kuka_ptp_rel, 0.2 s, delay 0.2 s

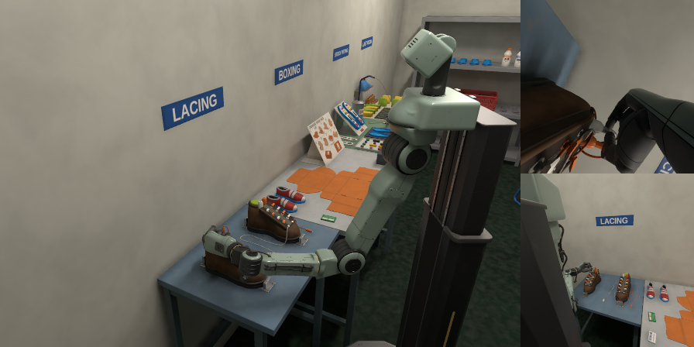R joints -11 17 83 -82 -63 -1, 703 -124 181, 4 -99 -15, 99 2 14, 0, tips 18 45 127, 25 67 130, 8 55 75, -13 52 68. Torso joints 653. Base. Camera 508 1066 1002, 2 -90 -43, -100 -2 -1

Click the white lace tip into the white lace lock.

SET_thumb({thumb_x -0.4, thumb_y -2.6, thumb_z -0.3})
